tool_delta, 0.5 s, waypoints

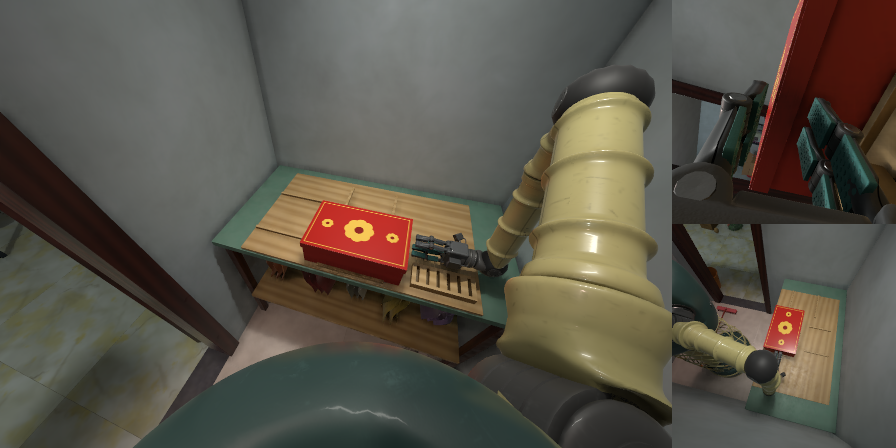R 289 621 479, -95 0 31, 0 100 0, 40. Base. Head -14 47. Camera 732, 0 73 69, 100 0 0

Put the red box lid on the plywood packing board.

R500501520499500500500 B500500500 E501500
